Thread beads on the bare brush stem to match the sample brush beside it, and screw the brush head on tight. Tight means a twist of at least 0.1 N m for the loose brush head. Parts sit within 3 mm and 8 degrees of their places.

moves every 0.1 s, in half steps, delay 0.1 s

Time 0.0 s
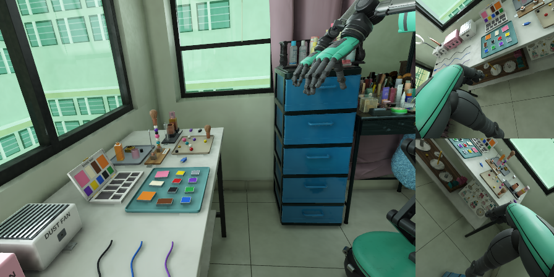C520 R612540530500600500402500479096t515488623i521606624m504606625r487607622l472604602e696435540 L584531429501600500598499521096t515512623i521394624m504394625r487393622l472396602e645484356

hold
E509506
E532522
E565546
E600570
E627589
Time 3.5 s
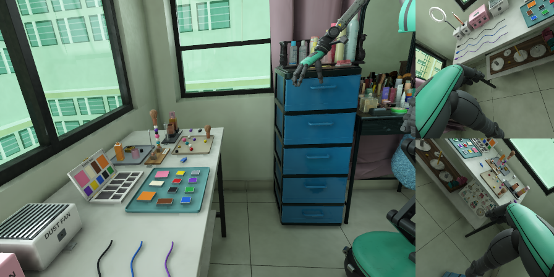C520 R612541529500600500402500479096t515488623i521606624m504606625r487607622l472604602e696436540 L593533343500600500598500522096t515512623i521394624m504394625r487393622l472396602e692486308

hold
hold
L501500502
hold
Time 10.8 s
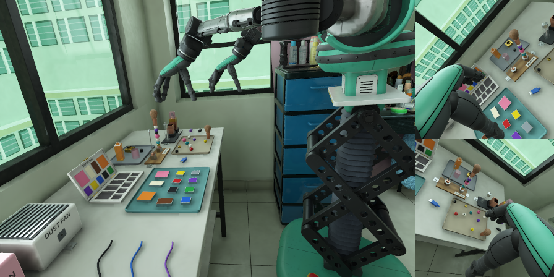C520 R514536497500600500407500538096t515488623i521606624m504606625r487607622l472604602e579474559 L471533452500600500593500462096t515512623i521394624m504394625r487393622l472396602e537486365

R502498501 B538491465
B536492467
B534492469
B531493471
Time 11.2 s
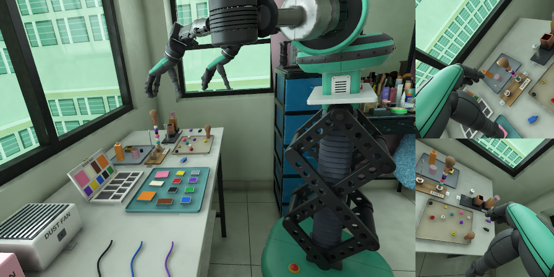C520 R505536517500600500411500547096t515488623i521606624m504606625r487607622l472604602e576474572 L458533476500600500589500454096t515512623i521394624m504394625r487393622l472396602e515486383

B529493473
B526494476
B523495478
B520495481
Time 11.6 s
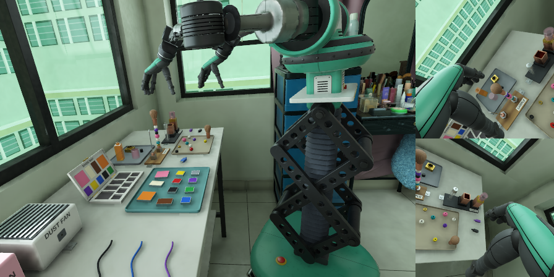C520 R500536532500600500415500553096t515488623i521606624m504606625r487607622l472604602e575474583 L451533495500600500585500447096t515512623i521394624m504394625r487393622l472396602e499486399

B518496483
B515497487
B512498489
B508498492
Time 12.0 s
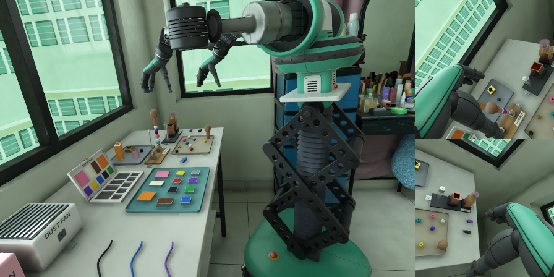C520 R498536542500600500418500557096t515488623i521606624m504606625r487607622l472604602e575474589 L447533507500600500582500443096t515512623i521394624m504394625r487393622l472396602e490486409

B505499495
hold
hold
hold
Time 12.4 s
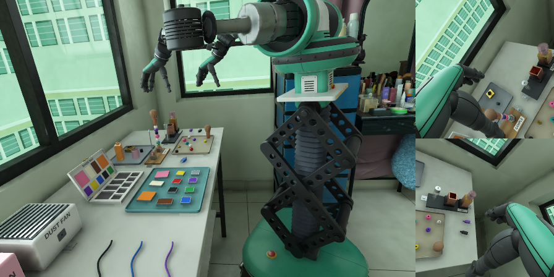C520 R497536544500600500418500558096t515488623i521606624m504606625r487607622l472604602e575474591 L446533510500600500582500442096t515512623i521394624m504394625r487393622l472396602e487486412

hold
hold
hold
hold
